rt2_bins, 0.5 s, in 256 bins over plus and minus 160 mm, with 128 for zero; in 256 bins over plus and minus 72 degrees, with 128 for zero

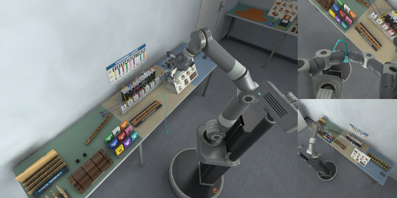R 423 -83 765, 45 3 -89, 12 -99 2, 5, tips 0 -17 159, 30 95 176, 0 11 161, -30 95 177. Base. Camera 447 665 1442, 8 -64 -76, -99 -12 0

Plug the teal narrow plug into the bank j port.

0 128 128 128 128 128 128 255 128 128 128 128 128 128 128 128 128 128 128 128 133 128 125
